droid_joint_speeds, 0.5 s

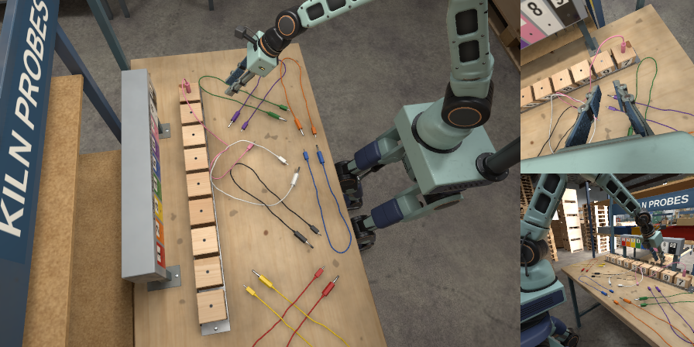R joints 32 27 6 105 26 18 -41, 611 -240 205, 55 -8 -83, -15 -99 0, 31. Torso joints 383. Base. Camera 664 421 1008, -10 -40 -91, -99 16 4

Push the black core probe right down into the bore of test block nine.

[-0.92, 0.01, -0.51, -0.26, -0.65, 0.92, 1.52, 0.78, 0.000, 0.000, 0.000, 0.000]
